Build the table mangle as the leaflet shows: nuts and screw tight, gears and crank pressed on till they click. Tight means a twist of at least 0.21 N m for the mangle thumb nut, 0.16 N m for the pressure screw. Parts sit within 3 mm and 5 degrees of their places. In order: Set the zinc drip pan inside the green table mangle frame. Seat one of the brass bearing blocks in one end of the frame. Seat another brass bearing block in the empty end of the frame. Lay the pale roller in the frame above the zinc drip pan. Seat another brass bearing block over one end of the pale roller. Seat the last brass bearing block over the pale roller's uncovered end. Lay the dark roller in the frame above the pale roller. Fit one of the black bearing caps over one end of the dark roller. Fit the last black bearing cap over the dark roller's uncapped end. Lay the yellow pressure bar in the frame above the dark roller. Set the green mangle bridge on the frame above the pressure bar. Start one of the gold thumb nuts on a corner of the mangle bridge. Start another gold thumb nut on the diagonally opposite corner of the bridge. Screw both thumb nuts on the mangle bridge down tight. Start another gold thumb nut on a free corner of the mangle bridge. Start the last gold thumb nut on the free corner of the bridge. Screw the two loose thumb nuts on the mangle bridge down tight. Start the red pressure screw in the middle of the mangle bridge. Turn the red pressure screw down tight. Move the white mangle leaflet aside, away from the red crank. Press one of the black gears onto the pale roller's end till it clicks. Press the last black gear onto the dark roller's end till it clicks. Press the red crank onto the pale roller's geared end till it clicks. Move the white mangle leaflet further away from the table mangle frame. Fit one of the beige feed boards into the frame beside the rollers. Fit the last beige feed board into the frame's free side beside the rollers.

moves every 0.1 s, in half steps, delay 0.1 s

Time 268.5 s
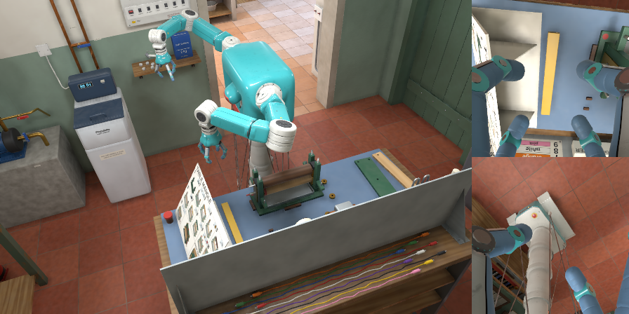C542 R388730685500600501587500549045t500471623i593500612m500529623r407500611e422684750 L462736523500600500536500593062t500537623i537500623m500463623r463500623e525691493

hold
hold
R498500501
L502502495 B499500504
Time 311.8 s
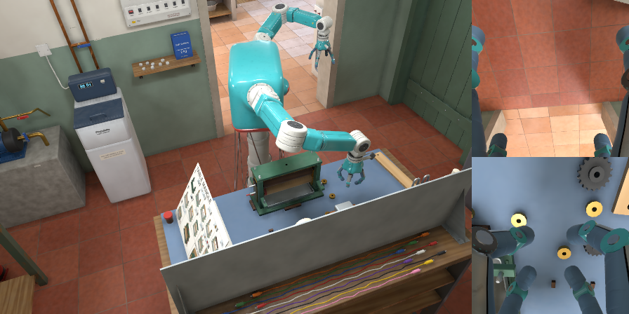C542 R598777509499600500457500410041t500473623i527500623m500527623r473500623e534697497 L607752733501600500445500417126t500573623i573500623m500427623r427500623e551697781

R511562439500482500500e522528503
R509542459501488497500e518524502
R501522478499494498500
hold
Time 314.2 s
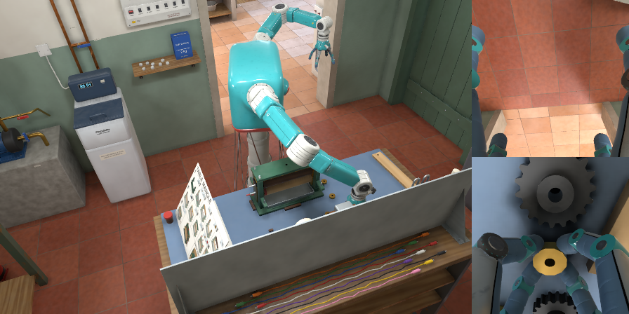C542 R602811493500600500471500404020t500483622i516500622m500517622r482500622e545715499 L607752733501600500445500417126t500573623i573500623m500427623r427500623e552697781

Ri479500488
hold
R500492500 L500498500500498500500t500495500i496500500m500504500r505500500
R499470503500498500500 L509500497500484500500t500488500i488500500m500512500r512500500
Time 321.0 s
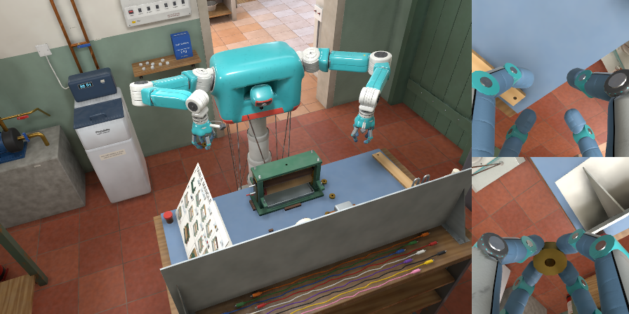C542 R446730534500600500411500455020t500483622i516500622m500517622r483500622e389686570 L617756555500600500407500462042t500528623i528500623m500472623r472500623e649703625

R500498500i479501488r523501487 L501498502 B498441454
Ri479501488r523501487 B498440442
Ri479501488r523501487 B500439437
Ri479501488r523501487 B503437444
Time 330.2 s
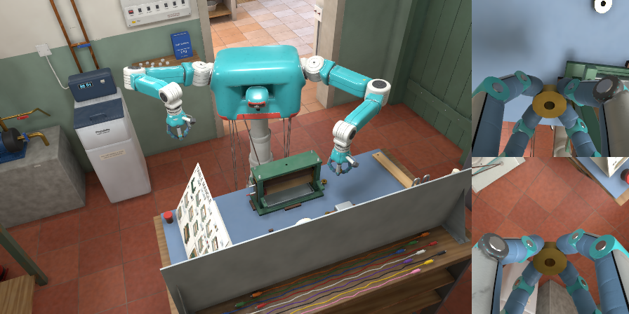C542 R422730551500600500402500479020t500483622i516500622m500517622r483500622e374686604 L588767523501600500469500405021t500517622i518500622m500483622r484500622e635712579

Ri479502488r523502486 L480412515501426502500
Ri479502488r523502486 L471440521501418502500
Ri479502488r523502486 L464470523500416500500
Ri479502488r523502486 L460494525500416500500
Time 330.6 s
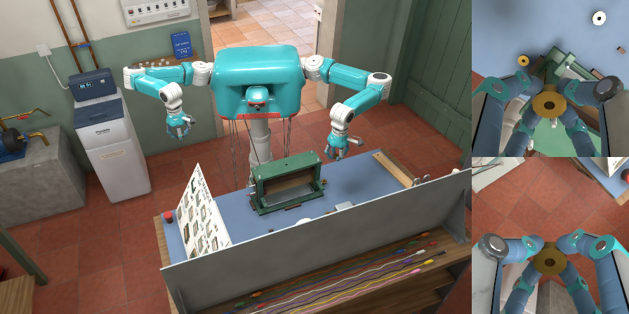C542 R422730551500600500402500479020t500483622i516500622m500517622r483500622e374686604 L583750526500600500524500403021t500517622i518500622m500483622r484500622e634703578

Ri479502488r523502486 L459508527500416500500
Ri479502488r523502487 L459512529500416500500
Ri479502488r523502487 L459512529501416502500
Ri479502488r523502487 L462512526501422502500
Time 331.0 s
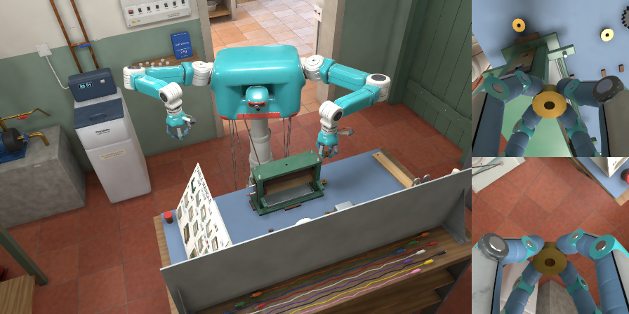C542 R422730551500600500402500479020t500483622i516500622m500517622r483500622e374686604 L574752532500600500576500435021t500517622i518500622m500483622r484500622e632703576

Ri479502488r523502486 L471510521500438500500
Ri479502488r523502486 L478506516500456500500e491500493
Ri479502488r523502486 L488500508500476500500e494496496
Ri479502488r523502487 L497498503e500496500
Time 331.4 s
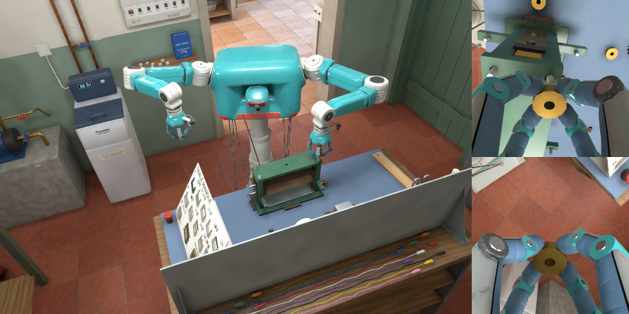C542 R422730551500600500402500479020t500483622i516500622m500517622r483500622e374686604 L568755536500600500596500471021t500517622i518500622m500483622r484500622e630704574

Ri479502488r523502487 L501496502501498502500
Ri479502488r523502486
Ri479502488r523502486 L501498502500500500500
Ri479502488r523502486
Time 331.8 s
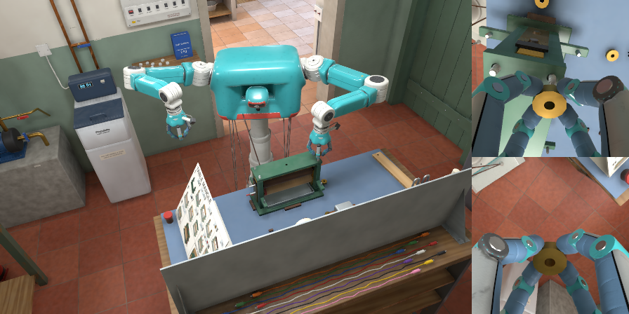C542 R422730551500600500402500479020t500483622i516500622m500517622r483500622e374686604 L568755536499600501596501473021t500517622i518500622m500483622r484500622e630704574

Ri479502488r523502486 L501506502
Ri479502488r523502486 L503512501
R501498502i479502488r523502486 L501514502
Ri479502488r523502486 L501510502m501521488r520501489
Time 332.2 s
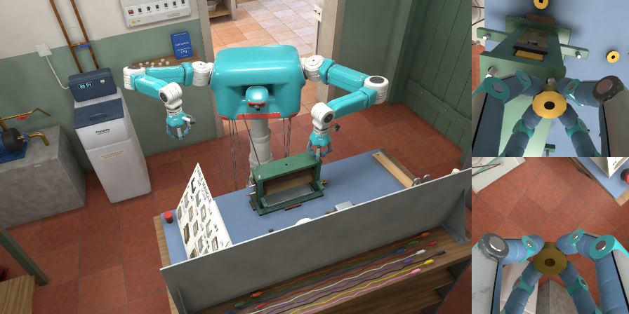C542 R422730551500600500402500479020t500483622i516500622m500517622r483500622e374686604 L568757536500600501596500473021t500517622i518500622m500483622r484500622e630705574

Ri479502488r523502486 L501504502499500498500
Ri479502488r523502486 L501500502
Ri479502488r523502486
Ri479502488r523502486
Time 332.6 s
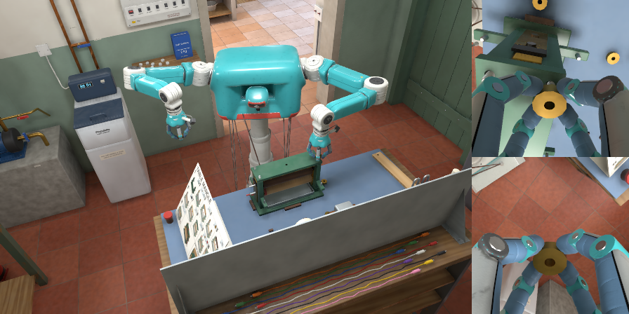C542 R422730551500600500402500479020t500483622i516500622m500517622r483500622e374686604 L568758536501600500596500472021t500517622i518500622m500483622r484500622e630706574

Ri479502488m499479489r523502486
Ri479502488r523502486
Ri479502488r523502486
Ri479502488r523502486
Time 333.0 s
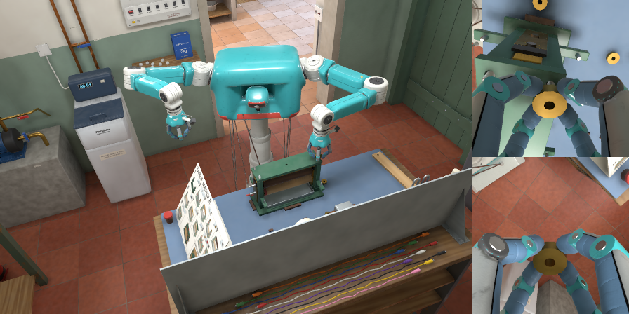C542 R422730551500600500402500479020t500483622i516500622m500517622r483500622e374686604 L568758536501600500596500472021t500517622i518500622m500483622r484500622e630706574

Ri479502487r523502486
Ri479502487r523502486
Ri479502488r523502486
Ri479502488r523502486
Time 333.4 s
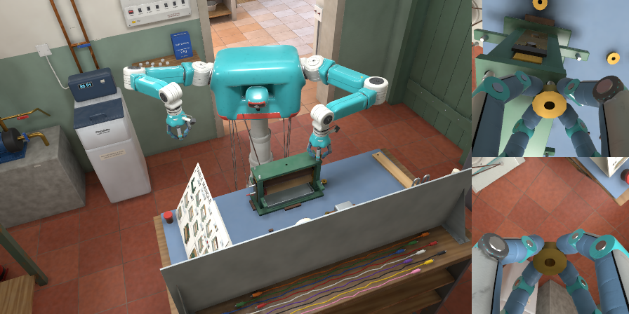C542 R422730551500600500402500479020t500483622i516500622m500517622r483500622e374686604 L568758536501600500596500472021t500517622i518500622m500483622r484500622e630706574

Ri479502488m499479488r523502486 L501500504
Ri479502488m499479488r523502486 L501502504
Ri479502488m499479488r523502486 L501504502
Ri479502488m499479488r523502486 L501504502
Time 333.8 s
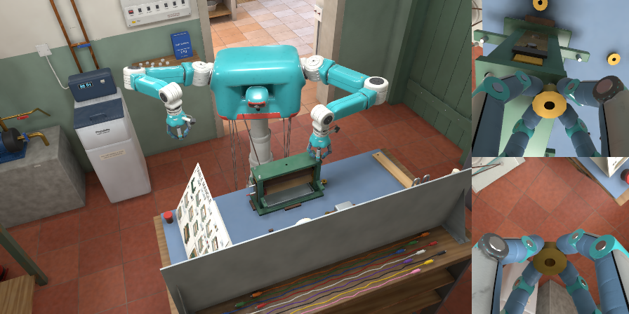C542 R422730551500600500402500479020t500483622i516500622m500517622r483500622e374686604 L568759536501600500596500472021t500517622i518500622m500483622r484500622e630706574

Ri479503488m499479488r523502486 L499506503
Ri479503488m499479488r523502486 L501508502
Ri479503488m499479488r523502486 L501510502
Ri479503488m499479488r523502486 L500498500500500500500
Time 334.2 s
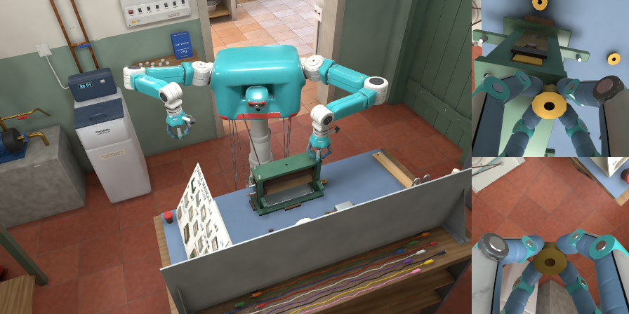C542 R422730551500600500402500479020t500483622i516500622m500517622r483500622e374686604 L568759536500600500596500472021t500517622i518500622m500483622r484500622e630706574

Ri479503488m499479488r523502486
Ri479503488m499479488r523502486
Ri479503488m499479488r523502486
Ri479503488m499479488r523502486
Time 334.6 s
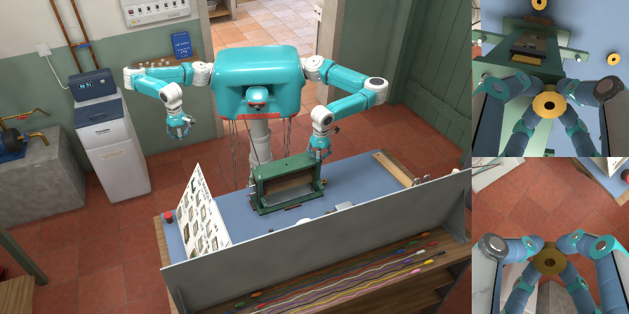C542 R422731551500600500402500479020t500483622i516500622m500517622r483500622e374686604 L568759535501600500596500473021t500517622i517500622m500483622r483500622e630706574

Ri479503488m499479488r523502486
Rt500514492i479503488m499479488r523503486
Ri479503488m499479488r523503486 L501500504
Ri479503488m499479488r523503486 L501502504
Ri479503488m499479488r523503486
Rt500513493i479503488m499479488r523503486
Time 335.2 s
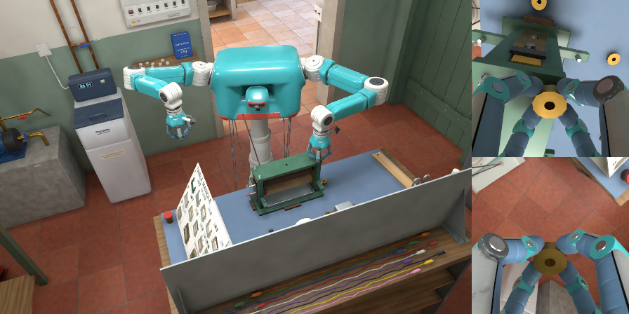C542 R422730551500600500402500479020t500484622i516500622m500517622r483500622e374686604 L568760536500600500596500473021t500517622i517500622m500483622r483500622e630706574

Ri479503488m499479488r523503486
Ri479503488m499479488r523503486 L499498504
Ri479503488m499479488r523503486 L499500504
Ri479503488m499479488r523503486 L501502504501500502500
Ri479503488m499479488r523503486 L501504504
Ri479503488m499479488r523503486
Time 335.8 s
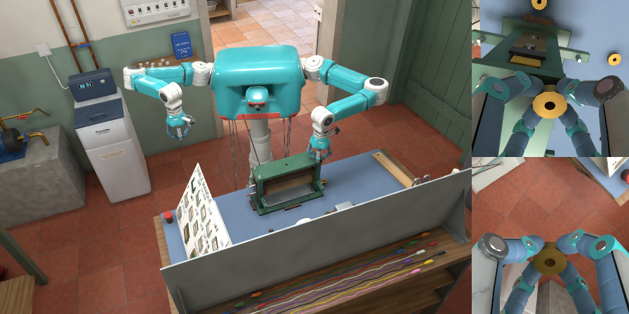C542 R422730551500600500402500479020t500484622i516500622m500517622r483500622e374686604 L568761536500600500596500473021t500517622i517500622m500483622r483500622e630707575

Ri479503488m499479488r523503486 L499498504i479501488m501521488r521501488
Ri479503488m499479488r523503486
Ri479503488m499479488r523503486
R509500501500494500500i479503488m499479488r523503486 Li479501488m501521488r521501488
R530506494500480500500i479503488m499479488r523503486 Li479501488m501521488r521501488
R557514487500464500500i479503488m499479488r523503486 Li479501488m501521488r521501488
